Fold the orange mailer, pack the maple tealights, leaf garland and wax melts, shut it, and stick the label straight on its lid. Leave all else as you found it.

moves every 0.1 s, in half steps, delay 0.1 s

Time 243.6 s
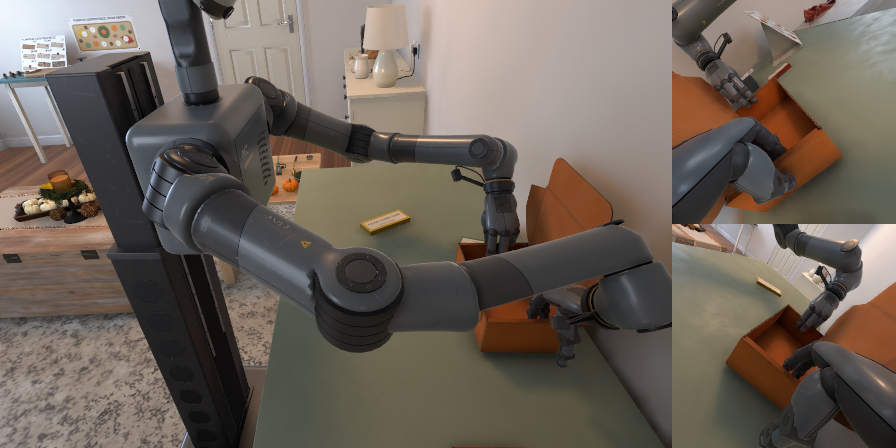C532 R584638370500600505498495600073t517502624i528591625m506592624r487540567e502580332 L581644437500600500504500600005t517464623i524442624m506443624r486457556e509603507

hold
Ri500499499
R500502500 L500502500 B501500500
B502500500
B503500500
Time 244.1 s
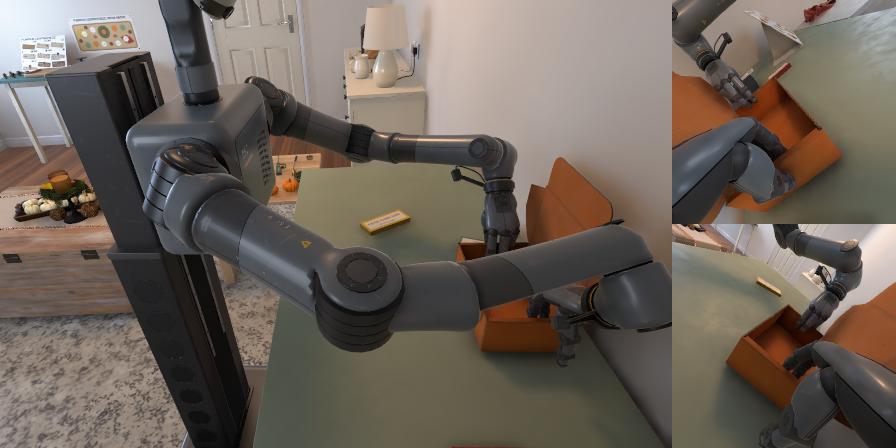C532 R584638370500600505498495600073t517502624i528591624m506592624r487540567e503580332 L581644437500600500504500600005t516464623i524442624m506443624r486457556e509603507

B504500500
Ri500498501 B505500500
B507500500
B508500500
B508500500
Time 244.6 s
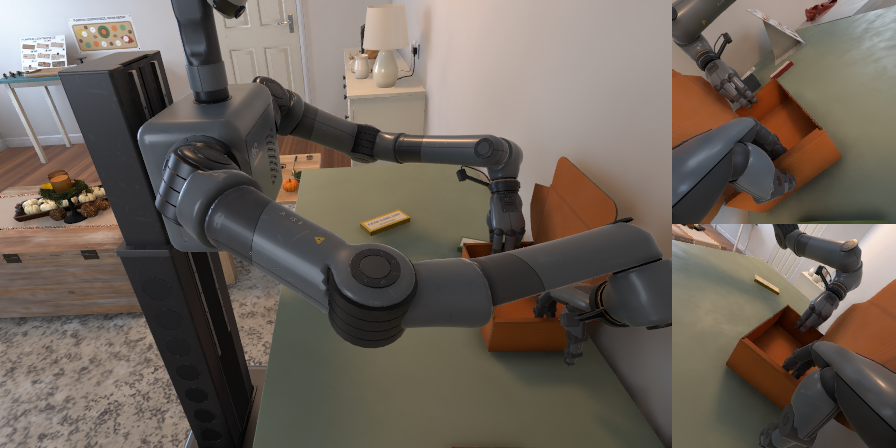C532 R588638371499600505498495600073t517502624i528591625m506592624r487540567e505580332 L584644438499600499504501600005t517464623i524442624m506443624r486457556e512603507

Ri500499500 B508500500
B509500500
B509500499
Ri500499500 Li500505499 B510500497
B510500497
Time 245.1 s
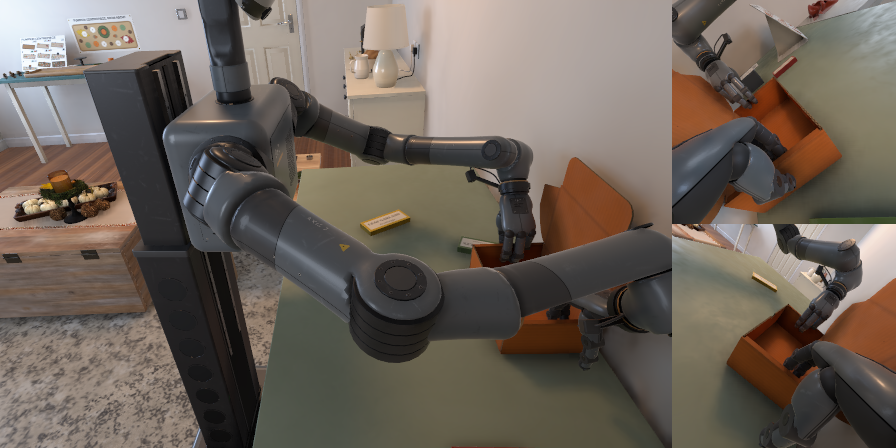C532 R593639368500600506498494600073t517502624i528591625m506592624r487540567e506579327 L589644435500600501504499600005t516464623i524443623m506443623r486457556e516603509

R497490528 B510500498
B510500503
B511500503
B511500502
B510500499
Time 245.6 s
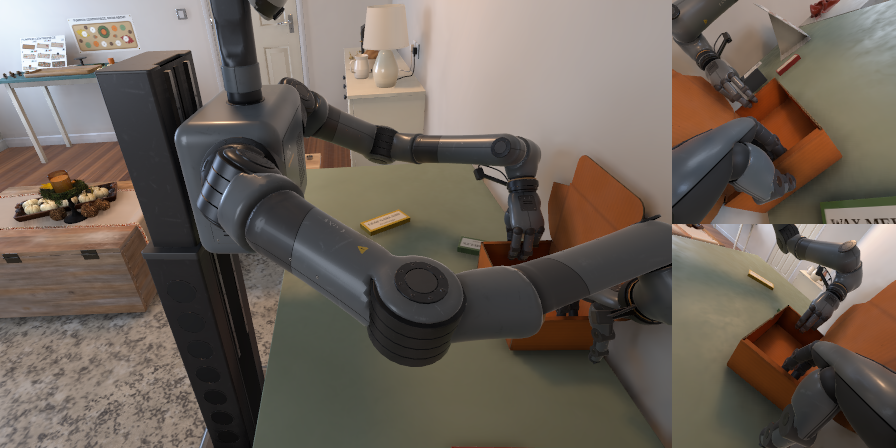C532 R598638371500600505498495600073t517502624i528591625m506592624r487540567e512578326 L594644437500600499504501600005t516464623i524443624m506443623r486457556e520604511

R496500498 B509500499
L495498507 B508500500
B507500501
B507500501
B506500500
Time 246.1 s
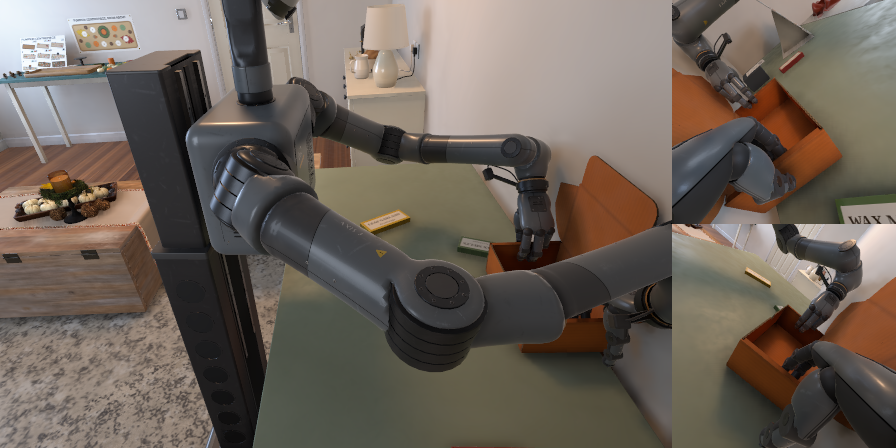C532 R603638369499600505498495600073t517502624i528591625m506592624r487540567e517578326 L599644436499600500504500600005t517464624i524443624m506443623r486457556e526604510

B504500500
Ri500501500 B503500500
B503500501
hold
R504506498500500500500 L504506500500500500500 B494500500
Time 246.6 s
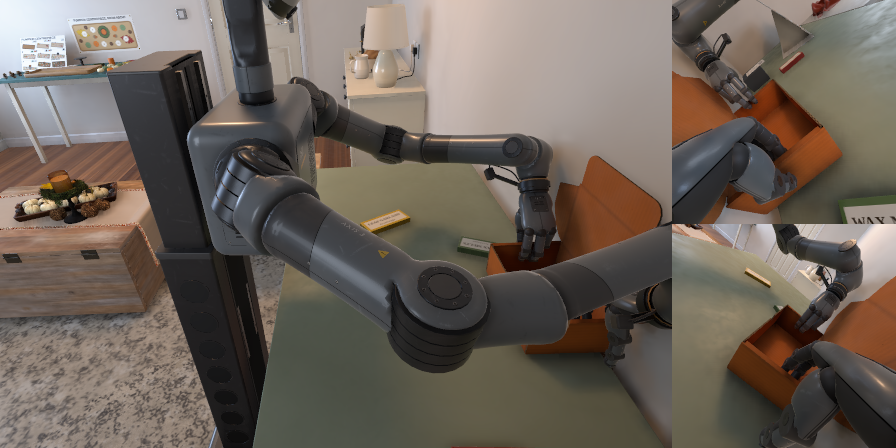C532 R603638369499600505498495600073t517502624i528591625m506592624r487540567e518578326 L599644436499600500505500600005t518464624i524442624m506444623r486457556e527604510

B487500500
hold
hold
Lm500508497
hold
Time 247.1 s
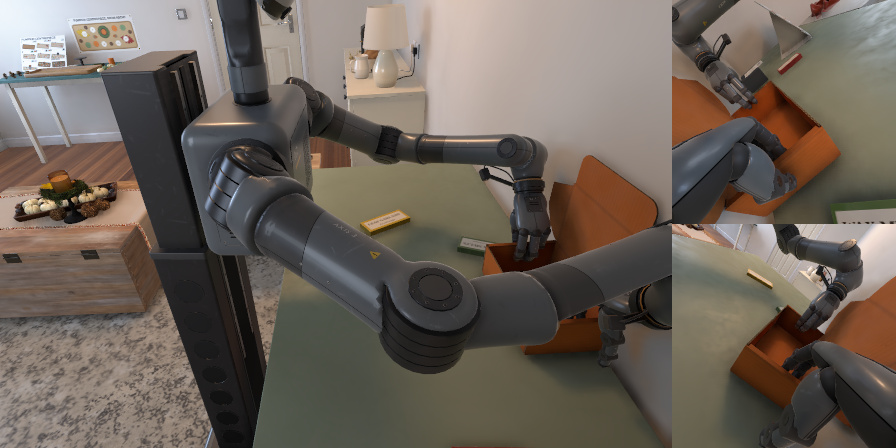C532 R601639369499600505497495600073t517502624i528592625m506592624r487540567e515578326 L597644436499600500505500600005t517464624i524443624m506444623r486457556e524604511

hold
hold
hold
hold
hold
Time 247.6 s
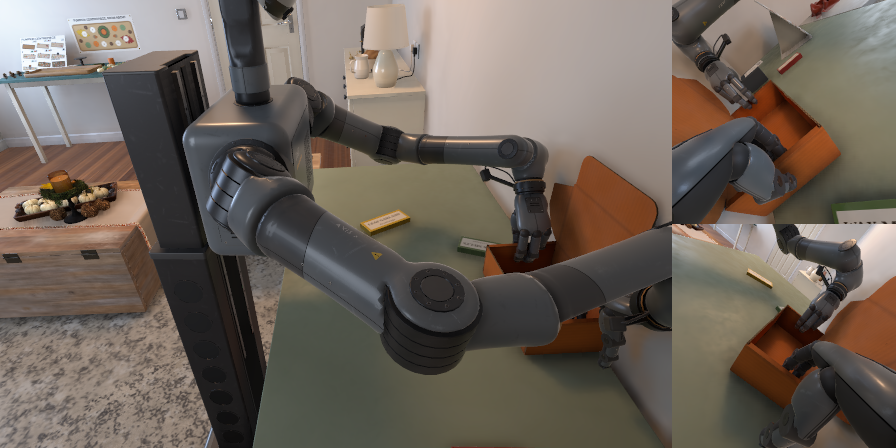C532 R601639369499600505498495600073t517502624i528592625m506592624r487540567e515578326 L597644436499600500505500600005t518464624i524443624m506444624r486457556e524604510

hold
L494500501
hold
hold
Lt499486495
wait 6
R491508511496500498500t500504500i500495500m500495500
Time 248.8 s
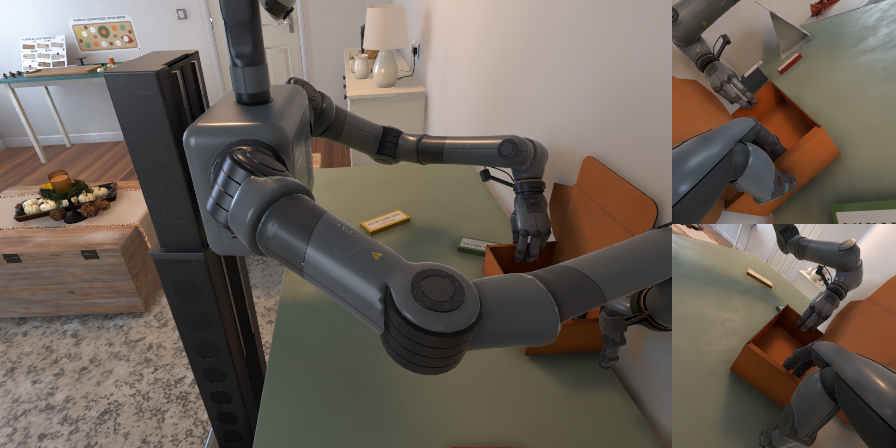C532 R601639369499600505498495600073t517502624i528592625m506592624r487540567e515578326 L596644436499600500505500600005t517464624i524443624m506444624r486457556e524604511

R488516523492500497500
R487516527492500497500t500504500i500495500m500495500
R486510525t500504500i500495500m500495500
R486510523t500504500i500495500m500495500
R488508521t500504500i500495500m500495500
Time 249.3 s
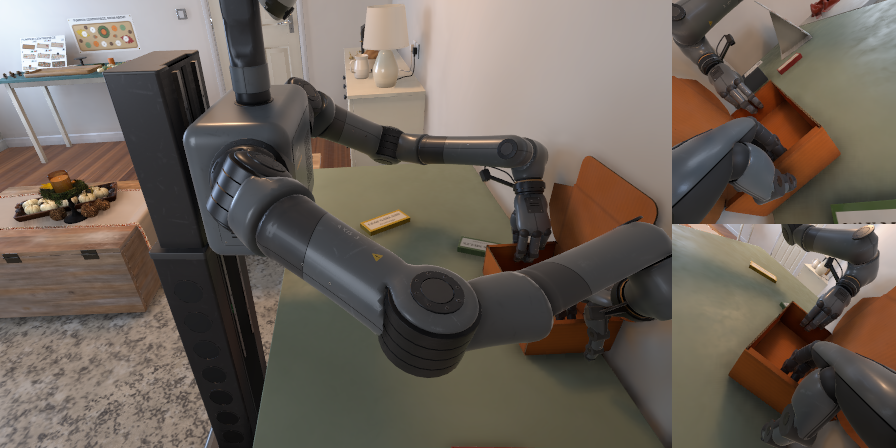C532 R599642375500600500497500600061t517507624i527585625m506585624r487540567e514579325 L596644436499600500505500600005t517464624i524443624m506444624r486457556e524604511

R491504513t500504500i500495500m500495500
Rt500504500i500495500m500495500
Rt500504500i500495500m500495500
Rt500504500i500495500m500495500
Rt499504500i500495500m500495500
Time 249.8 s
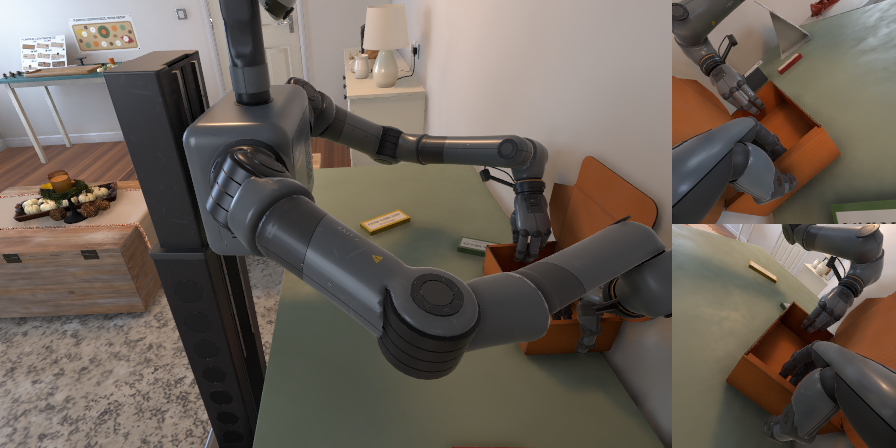C532 R598643377500600500497500600047t517513624i526576625m506576624r487540566e514580326 L596644436499600500505500600005t517464624i524443624m506444624r486457556e524604511

Rt499504500i500495500m500495500
Rt500504500i500495500m500495500
Rt500505500i500495500m500495500
Rt500505500i500495500m500495500
Rt500505500i500495500m500495500
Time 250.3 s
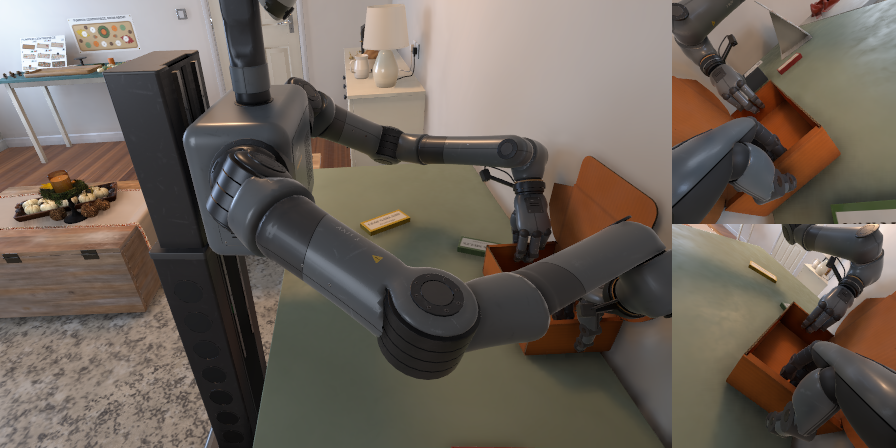C532 R598643377500600500497500600032t517520624i525568625m506568624r487540566e514580326 L596644436499600500505500600005t517464624i524443624m506444624r486457556e524604511

Rt500505500i500495500m500495500
Rt500505500i500495500m500495500
Rt500505500i500495500m500495500
R496498500t500505500i500495500m500495500 Lt499487496m500507497
Rt500505500i500495500m500495500
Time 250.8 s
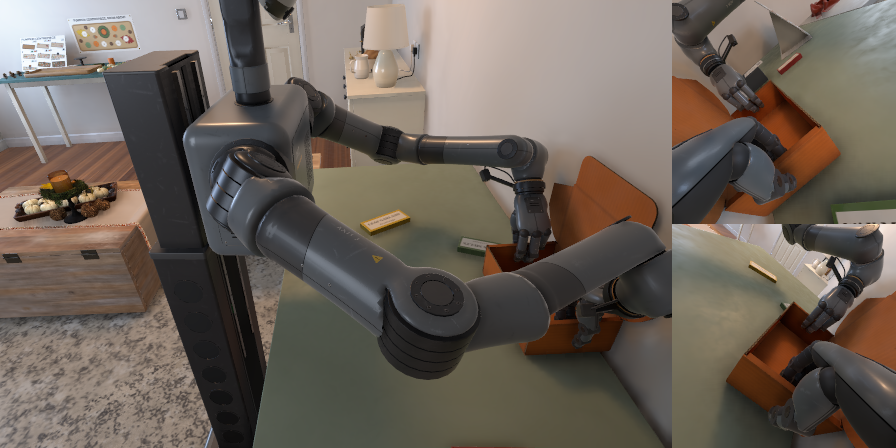C532 R598643377500600500497500600019t517526624i525562625m506561625r487540566e514580326 L596644436499600500505500600005t517464624i524443624m506444624r486457556e524604511

Rt500506500i499495500m500495500
Rt500506500i499494500m500495500
Rt500506500i500499500m500500499
Rt500506499m500501499
Ri500495499m500496499 B496500499
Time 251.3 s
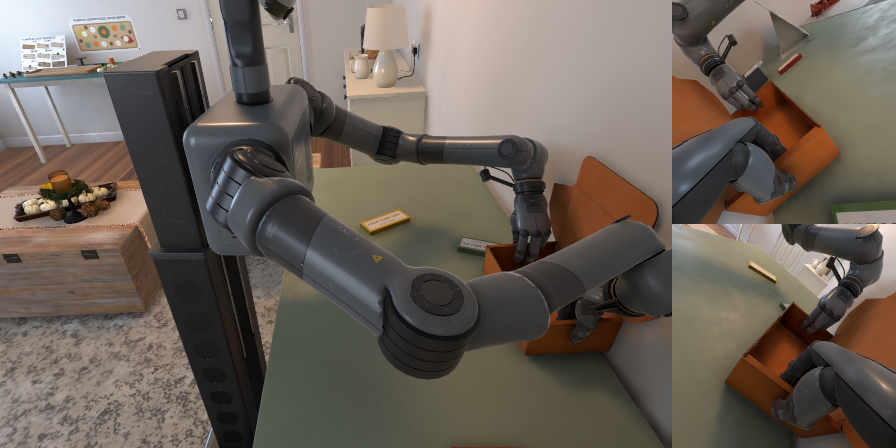C532 R598643377500600500497500600008t517533624i524557625m506558625r487540566e514580326 L596644436499600500505500600005t517464624i524442624m506444624r486457556e524604511

Rt501510496i499491497m500492497r500500498 B484500496
Rt502515494i499487495m500489495r500500497 B468500491
Rt503518494m500490496 B455501487
Rt503518494i499490496m500492497r500500497 B451501486
R470498503t503516495m500490496r500500497 B450501482
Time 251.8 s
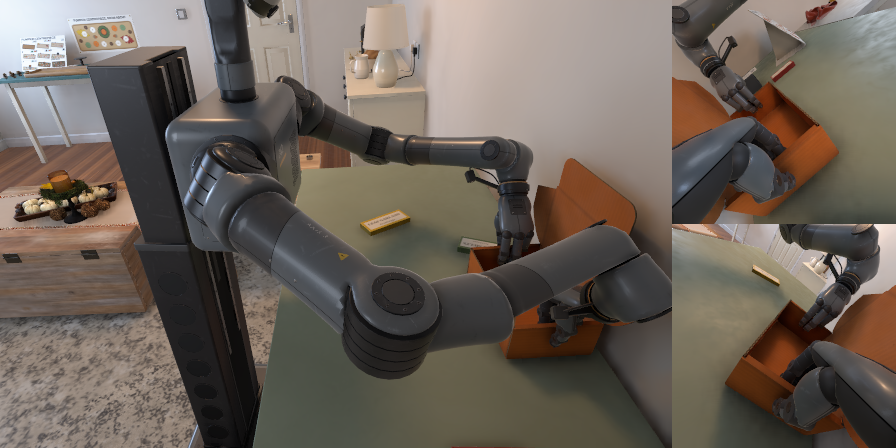C532 R585643376499600500502500600004t516536623i524557625m506557625r487540564e500579324 L585645435498600498506502600005t516462623i525440625m506442625r486457556e512604511

R467504492503492495500t502514495i499486495m500487494 Lt499491497i499509497m500511495 B459500493
R479504509t503513495r500500497 B475500495
R521506519
R559530515497504507500t503518494i499490496m500493496r500501497 Lt501487496i500506498
R555538511497502509500 L549544516
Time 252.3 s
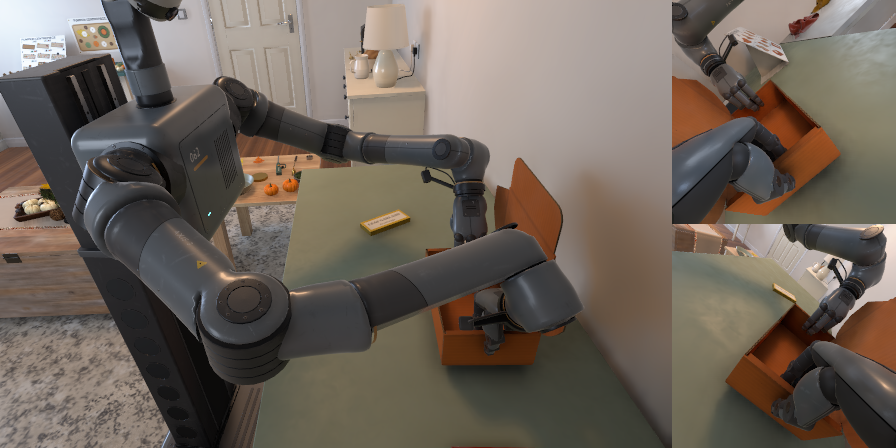C532 R560640370503600501503499600004t517534623i524555625m506554624r487540559e480581326 L562641428502600500511500599005t515464624i524442624m506443624r486457556e500604505

hold
R480496489m500493497r500501499
R473496492
hold
hold
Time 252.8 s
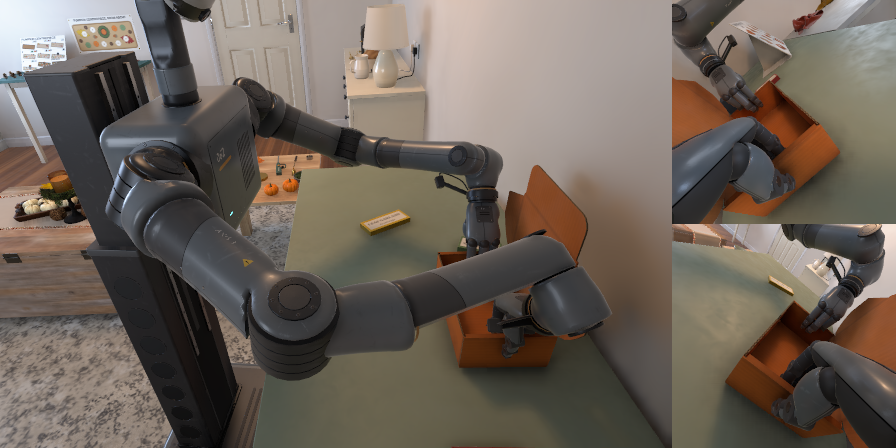C532 R565643371501600500503500600004t517534623i524555625m506555624r487542557e483581327 L567644429500600500510500599005t515464624i524442624m506444624r486457556e500604506

hold
Lt502486495m500508496
R498504500500502500500 L502504502500502500500 B500500500
R476498512500508498500 L492496511500508498500
R469504519500512498500 L493504517500512500500
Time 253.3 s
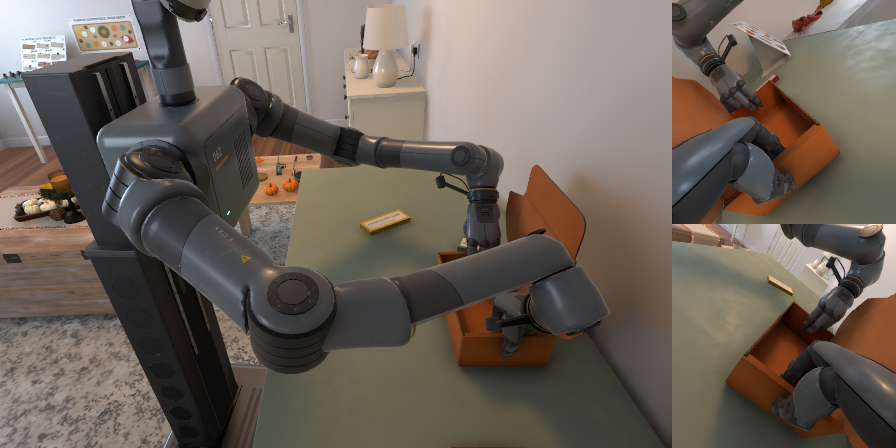C532 R565643372500600500504500600004t517534623i524555625m506555624r487542557e484582329 L568645430499600500512500599005t515464624i524442624m506444624r486457556e501603504

R475516520500512500500 L501516518500512500500
R484520515500510502500 L504518514500510500500
R489516508 L501512508t503487496m500507497
R493514505t502510497i500495498m500496498 Lt502493498i500503499m500504499
Rt500501500i500499500m500499500 Lt500499500i500501500m500501500
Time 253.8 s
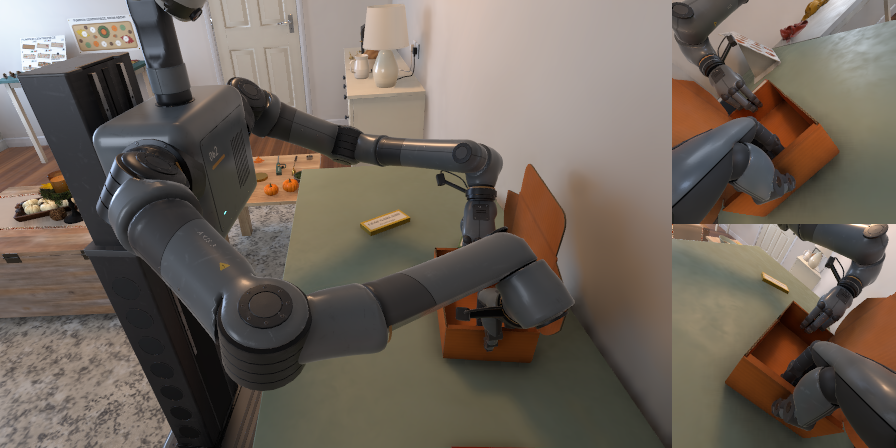C532 R560644376501600500513500599004t516534623i524555624m506555624r487542557e478582323 L567645433500600499520501598005t516464623i524442624m506444624r486457556e501603505

Rt500499500i500501500m500501500 Lt500501500i500499500m500499500
R498514500t500499500i500502500m500502500 Lt500501500i500498500m500498500
Rt501499500i500503500m500503500 Lt500502500i500498500m500498500
Rt501499499i500503500m500503500 Lt500502500i500497500m500497500
Rt501493499i501510500m500509500r500499502 Lt500508500i501492500m500492500r500502503
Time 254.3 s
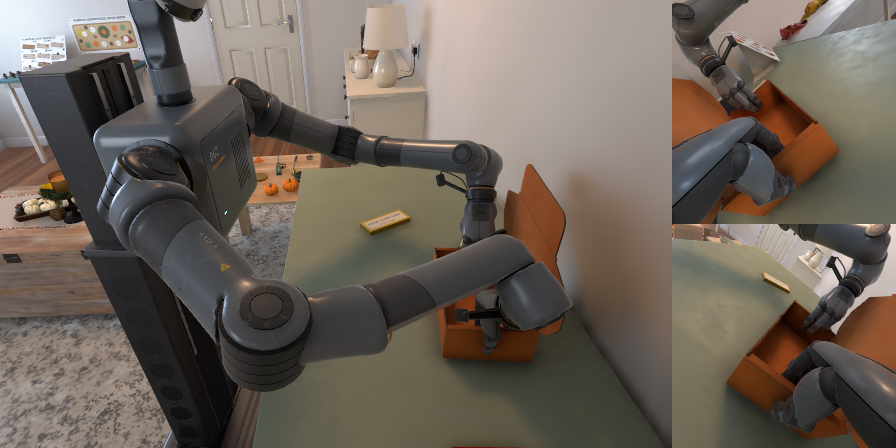C532 R560645376500600500512500599010t516531624i524557625m506557624r487542557e478583323 L567646433500600499520501598010t516467624i525440624m506441624r486457556e501603505

Rt501487499i501514500m500514500r500498508 Lt501511500i501489500m500488500r500502504
Rt500490500r500498509 Lr500501508
Rt500497500 Lr500501508
Rr500500507 Lr500503509
R500512500500500502500r500500507 Lr500501511
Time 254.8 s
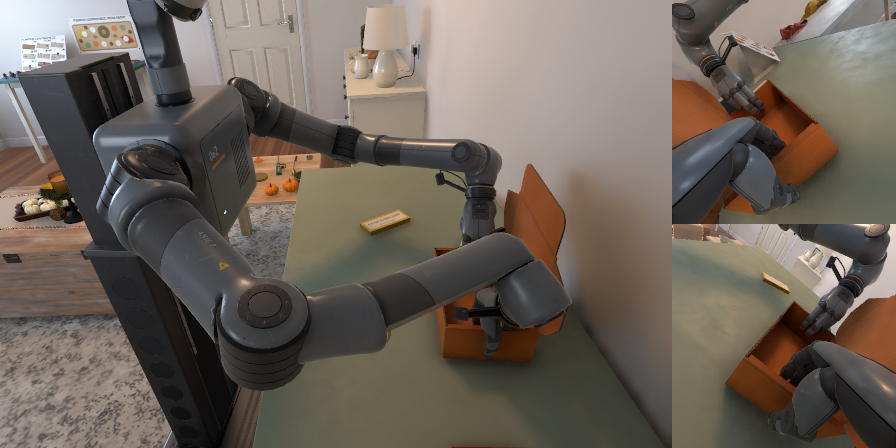C532 R560644376501600500512500599034t517520623i526571625m506571624r487540563e478582323 L567645434501600499520501598032t516477624i526428624m506429624r487459562e501603505

R500500500500504502500t500496500i500505500m500505500r500501508 L500502500501498504500t500504500i500497500m500496501r500499511
R500472498501514504500t500491500i501510500m500509500r500501508 L500480500501492504500t500509500i501491500m500491501
R495440497500526502500r500502506 L498448498501486504500t500509500m500491500r500498507
R487406494500534500500m500505500r500501499e463440459 L492414501499480504500r500500499
R474406486500544502500r500500496e448434453 L476408516499478504500t500502500i500499500m500499500r500501495
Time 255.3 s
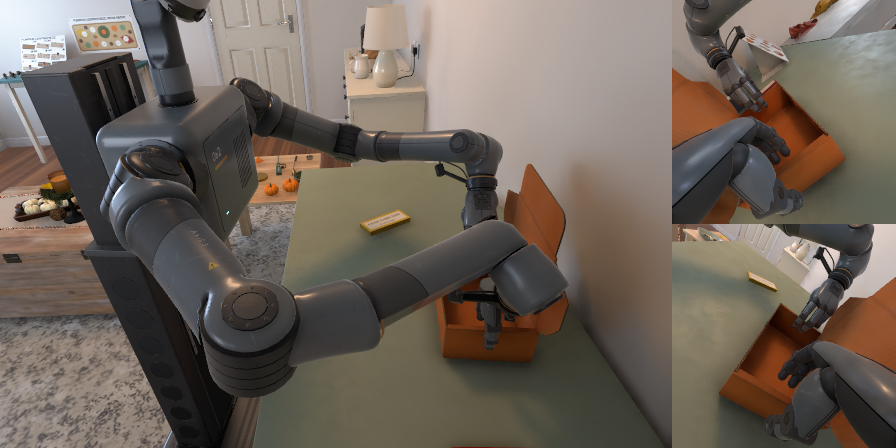C532 R559635376500600500526500596050t517514623i527580625m506580624r487541572e475579320 L567637434499600499512501599049t516486624i527420624m506420625r487459574e501602507

R465436471500556502500t500493500i501506500m500507500r500499495e432444452 L458432545499476504500t500505500i500495500m500495500r500501494
R470470460500566502500t500489500i501511500m500511500e428452456 L446462569499476504500t500511500i501490500m500490500r500500496
R483488456500574500500e434454468 L439488588499476504500t500515500i501485500m500485500
R495496456500580500500 L431506604499476504500t500513500i501488500m500488500
R501496455500582500500 L425510615499478504500
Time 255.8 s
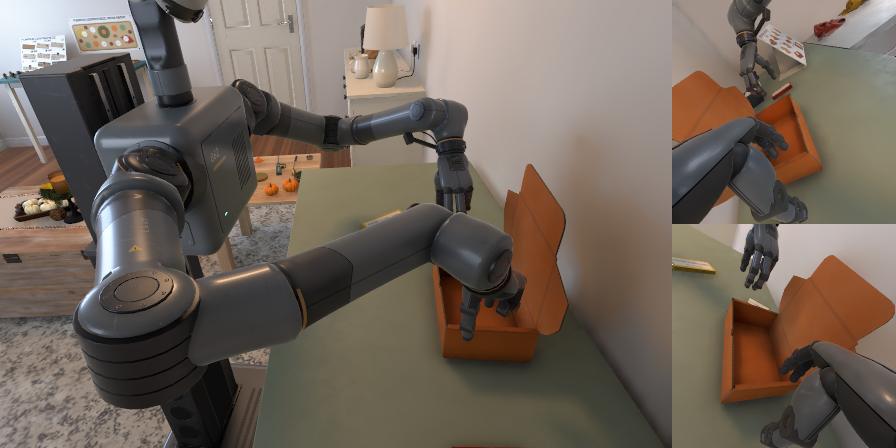C532 R553622366500600500576500565071t517503623i528591625m506591624r487540567e458565308 L554623450497600497489502599075t516499624i528407625m506407625r487460567e491602526

R501500453500582500500 L423514619499478504500
R503502451500582498500 L425516619499476504500
R504504449500582498500 L430518612499476506500
R502504449500582500500 L437522601501478506500
R502506447500582500500 L448524585501478504500
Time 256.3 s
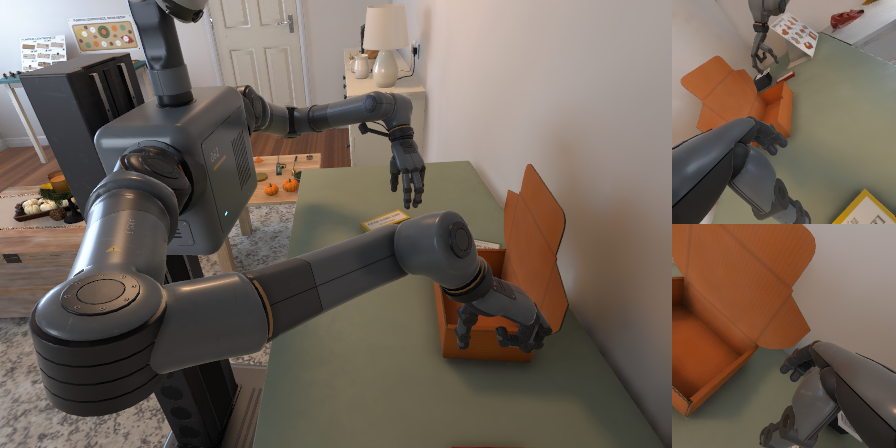C532 R553621353500600501600500493073t517502623i528592625m506592624r487540567e451563306 L534626482495600494466504594084t516504624i528403625m506403625r487460567e458599549

R502512445498584500500 L463526564499476504500
R500516445498584500500 L478542542499480504500
R500520445498582500500e532518513 L491572520501488504500
R500522447498582500500e541518518 L499574506
R498524450496582501500e548520523 L500542502
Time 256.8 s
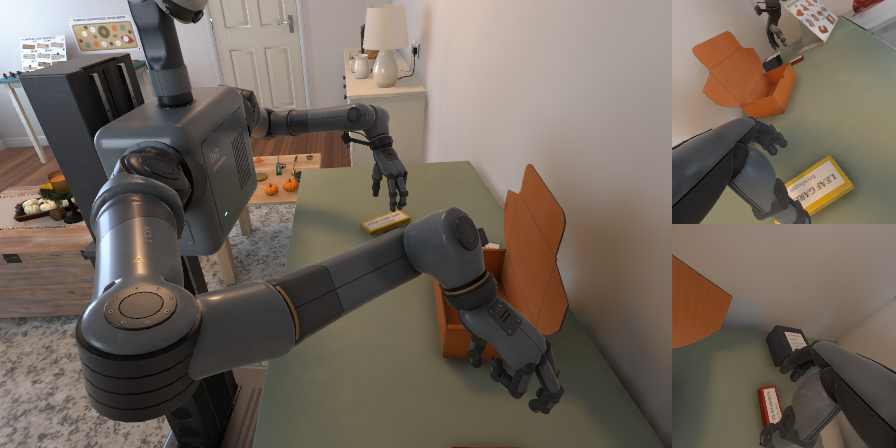C532 R553624337502600501560500420073t517502623i528592625m506592624r487540567e459570309 L527640494493599493451503587084t516504624i528403625m506403625r487460567e437601551

R497526452496582501500
R497532456494582501500
R499548466494570501500
R500578484496544503500
R497580494498520502500e519526517
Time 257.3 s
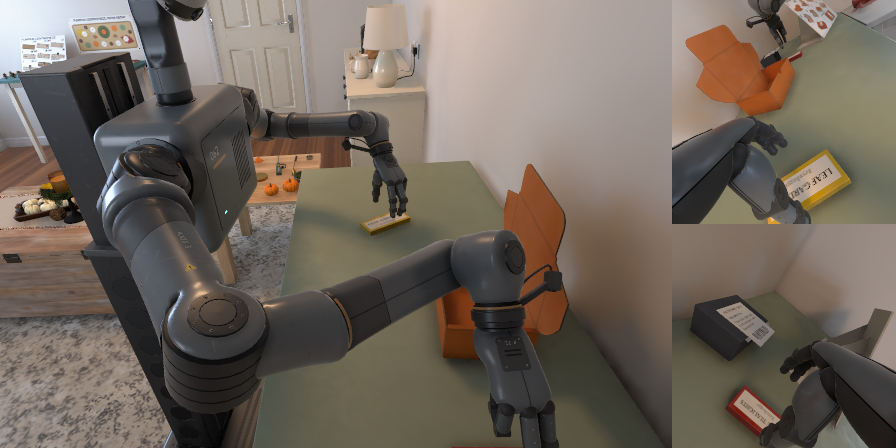C532 R553633327502600497501497400073t517502623i528592625m506592624r487540567e468577315 L527642494493599493451503587084t516504624i528403625m506403625r487460567e437601551

R498542498e509506507
R498510500500502500500e502500502
R498502502
hold
hold
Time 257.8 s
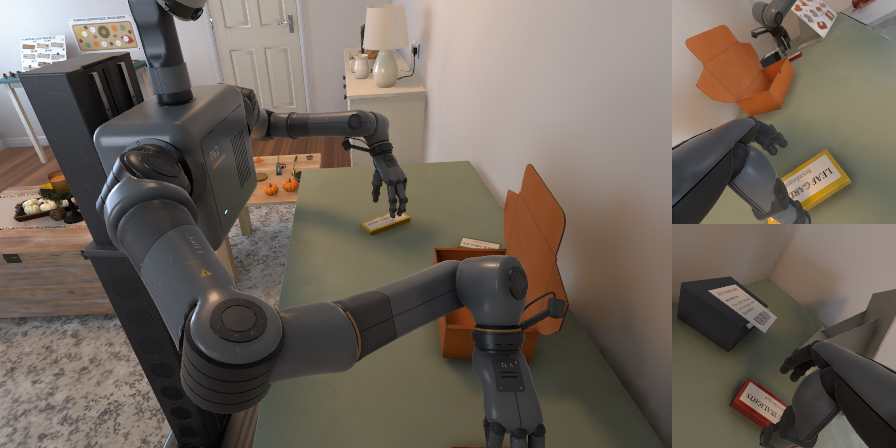C532 R552641327501600496496496400073t517502623i528592625m506592624r487540567e471581317 L526641494493599493451503587084t516504624i528403625m506403625r487460567e437601551

hold
R502504500
hold
hold
hold
R492518501t500501500i500498500m500499500 L496520499500500498500t501499500i500501500
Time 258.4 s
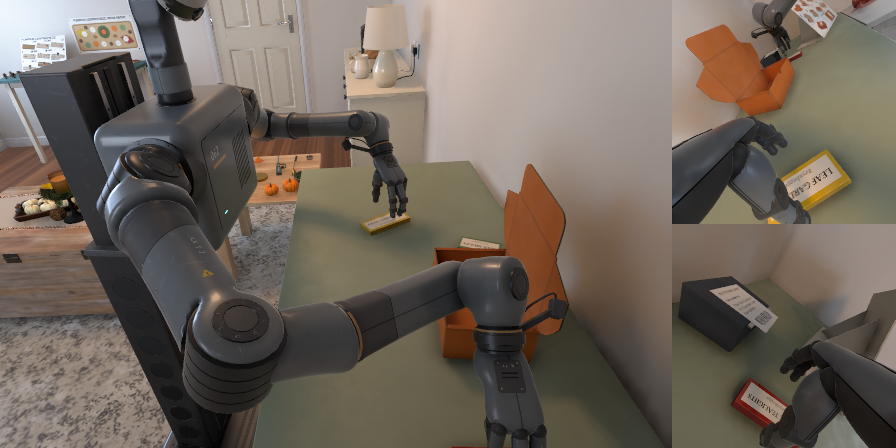C532 R553641327501600496496496400073t517502623i528592625m506592624r487540567e471582317 L527642494493599493451503587084t516504624i528403625m506403625r487460567e437601551

R486536502500500502500 L491538497t501494501i500504501m500504500r500500499
R490542502 L492544499t500499500i500502500m500502500
R498540500m500499500 L498540500t500496500i500503500m500503500
R500538500 L500536500t500488501i500506500m500506500r500500497
R500534500 L500532500t500501500i501500500m500501500r500500501
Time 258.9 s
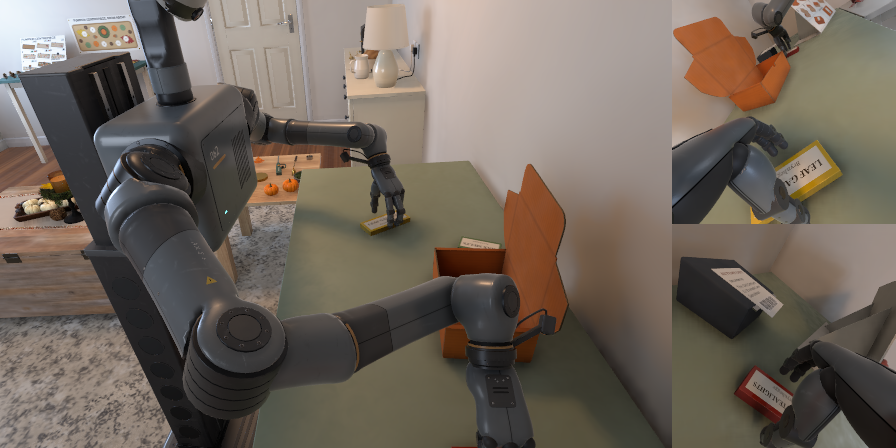C532 R551650327500600496496496400071t517503623i528590625m506591624r487540567e471585318 L525651494493600493451503587077t517500624i528407625m506406625r487460566e435603550

R500520500 L500520500t500504499i500497500m500497500r500500501
hold
hold
Rt500505500i500497500m500497500 Lt500499500i500502500m500503500
Rt500510500i499491500m500491500 Lt500493500i499508500m500509500
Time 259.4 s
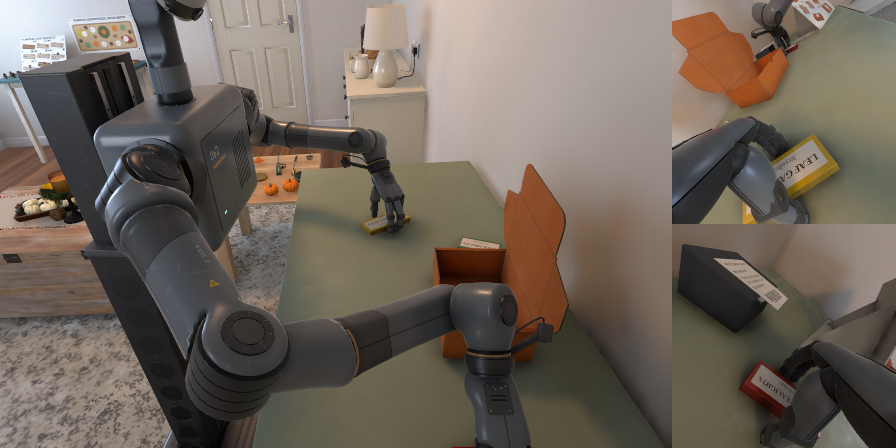C532 R551653327500600497496497400070t517503623i528590625m506590624r487540567e471587319 L525654494493600493451503587080t517501624i528405625m506405625r487460567e435604549

Rt500514500i499488500m500488500 Lt500488500i499511500m500512500
Rt500514500i499488500m500488500 Lt500489500i499511500m500512500
R500504498t500512500i499488500m500488500 Lt500489500i499511500m500512500
Rt500509500i500495500m500495500 Lt500490500i500505500m500505500
Rt500497500 Lt500502500i500501500m500499500
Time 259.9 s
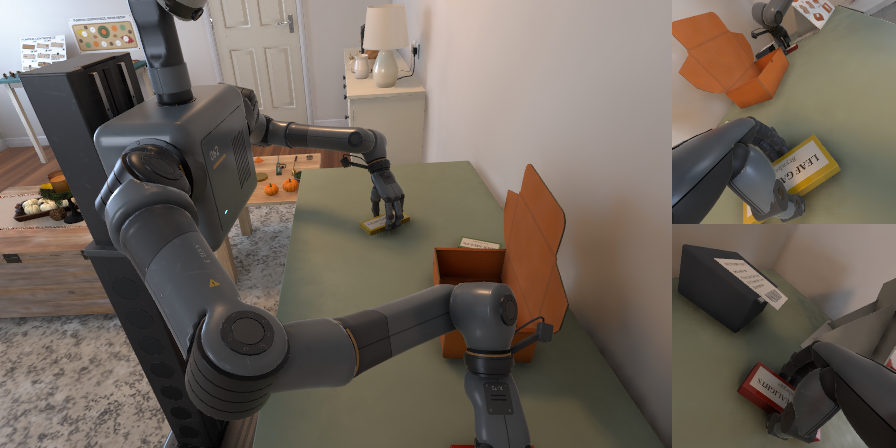C532 R551653327500600497496497400040t517517623i526574625m506574625r487540567e471587319 L525654494494600493451503587053t517490624i527420625m506421625r487460567e435604549

Rt501507499i500497499m500497499r500500499 Lt501492500i500504500m500504499r500500499
Rt501517497i499491498m500492497r500500497 Lt501482498i499509499m500510498r500500497
Rt502526494i499488497m500489496 Lt502473496i499513498m500514497
Rr500500497 Lm500512497r500500497
Rt502526494i499487498m500488497r500500497 Lt502472495i499514498m500514497r500500497
Rr500500497 Lr500500497
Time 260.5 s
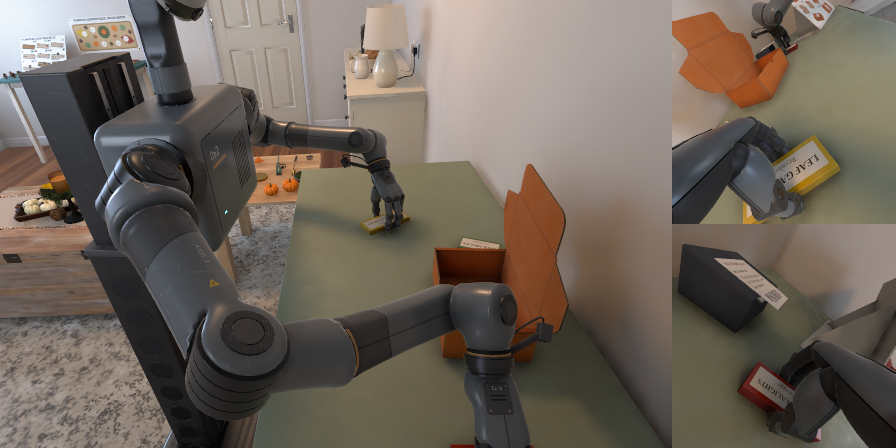C532 R551653327500600497496497400037t516519623i526573624m506573624r487540564e471587319 L525654494493600493451503587050t517488624i526422625m506422625r487460564e435604549

Rr500500497 Lr500500497
Ri499487497r500500497 Lr500500497
hold
Rr500501498 Lm500514496r500499498
hold
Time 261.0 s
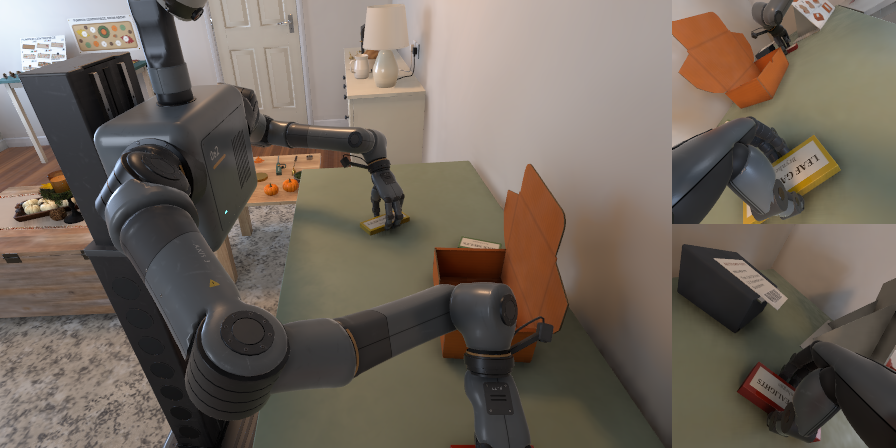C532 R551653327500600497496497400037t516519623i526572625m506573624r487540559e471587319 L525654494494600493451503587050t517488624i526422625m506422625r487460559e435604549

R500496500 L500494500
R500480500498498500500m500488496r500501498 L500480500500498498500r500499499
R502442500498494500500e494466485 L500450498502490498500
R501412506500486500500e488448478 L500424498504482499500
R504414536500462500500 L503428495504478499500
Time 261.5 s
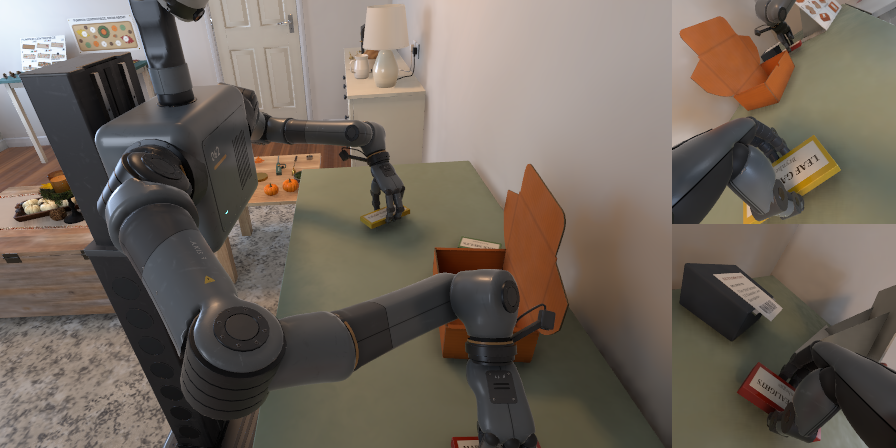C532 R551644327500600496499496400037t516519623i526572625m506573624r487542557e470584317 L525646494495600493447503585049t516488624i526422625m506422625r487458557e434602550

R506430568500440500500 L512446488504478497500
R511446599500432500500 L529460479504478497500
R517454621500430502500e513476504 L544462471502478498500
R517462623500436502500e522478511 L558466459502478498500
R516466615502444500500 L571472450504478497500
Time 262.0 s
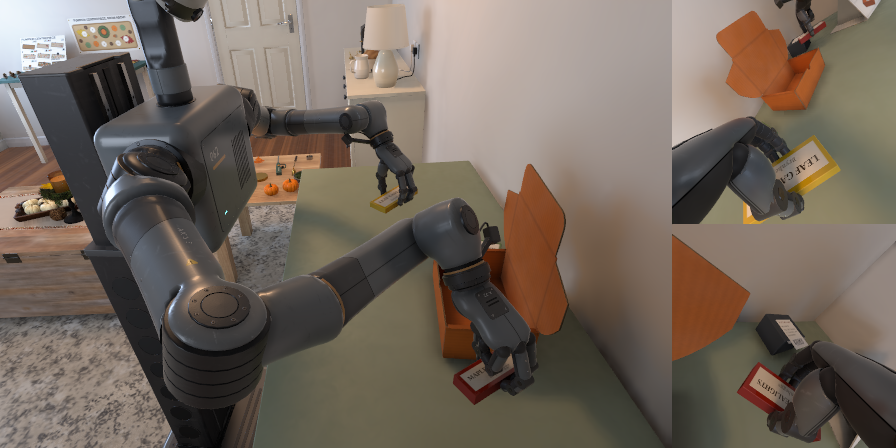C532 R554627351502600496554495416037t516519623i526572625m506573624r487542556e469575315 L533631489497600496430501571049t516488624i526422625m506422625r487458557e439599552

R515470611502452500500 L584476440504478497500
R515472611502456500500 L597480432504478497500
R517480611502458502500t504526493r500501500 L610488424502478498500e626522438
R519488610500458502500 L610494424501480496500
R526502617500452500500e546498546 L569498449501488496500
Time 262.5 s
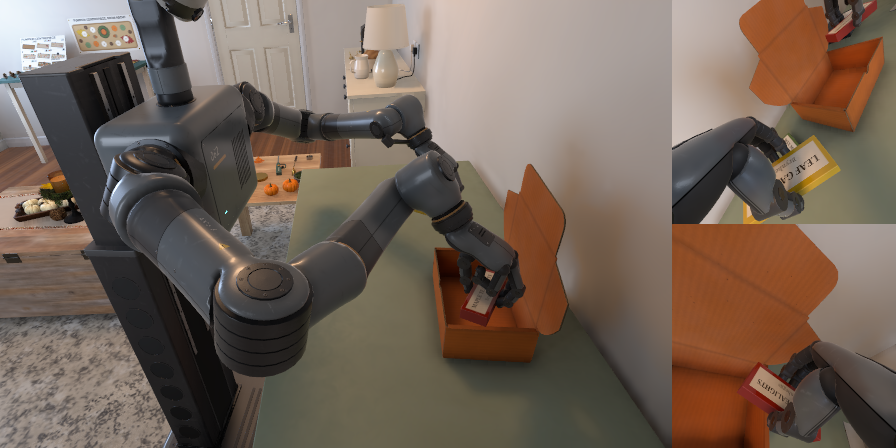C532 R558619382503600497585496448037t516519623i526572625m506573624r486542556e479575322 L559625471499600499417499555049t516488624i526422625m506422625r487458557e469601543

R531518619502444500500e542500546 L521500481
R522542590502450500500 L500502498
R513560555502460498500 L498502502500500498500
R505546521502478498500
R502520502
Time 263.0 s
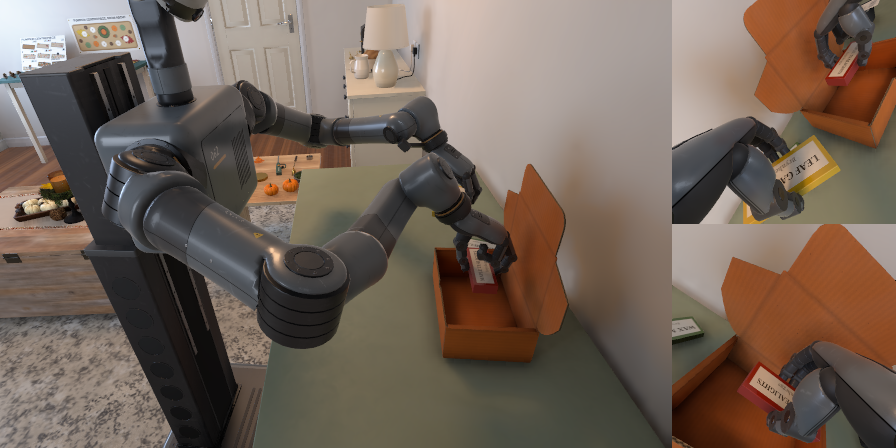C532 R564628406504600499599496489037t517519623i526572625m506573624r486543556e487579333 L565625467500600500415500552049t516488624i526422625m506422625r487458557e478603536

R499506496502500500500
hold
hold
hold
hold
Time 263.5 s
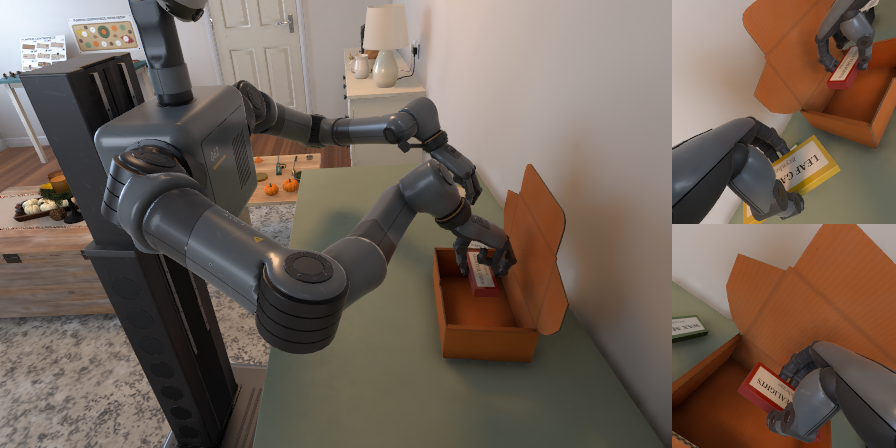C532 R564629406504600499599496489037t517519623i526572625m506573624r486543556e487579332 L565625467500600500415500552049t516488624i526422625m506422625r487458557e478603536

L498500500
hold
hold
hold
R500538498
R499576496
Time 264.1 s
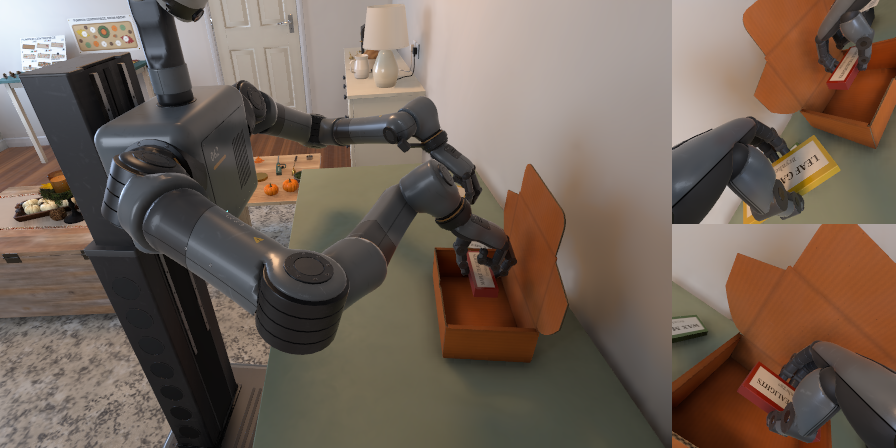C532 R564629406504600500599496489037t517519623i526572625m506573624r486543556e487579332 L565625467500600500415500552049t516488624i526422625m506422625r487458557e478603537

R497596496e495534507
R498592500e495530509
R498572500e497524509
R500546500t502519496i499490498m500491498
R500524500t501507499i500497499m500497499
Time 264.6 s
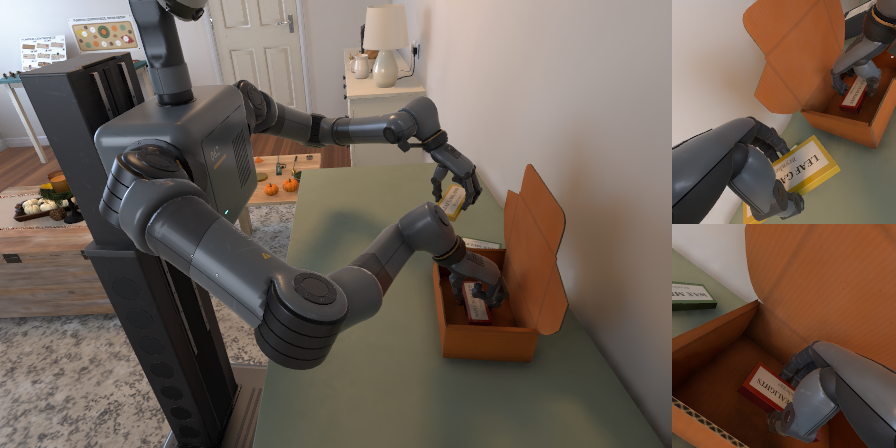C532 R564650405504600499599496489037t517519623i526572625m506573624r486543556e486589334 L565625467500600500415500552049t516488624i526422625m506422625r487458557e478603537

Rt500499500i500501500m500501500
Rt500499500i500501500m500501500
Rt500498500i500501500m500501500
Rt500497500i500502500m500502500
Rt500494500i501506500m500505500r500499502
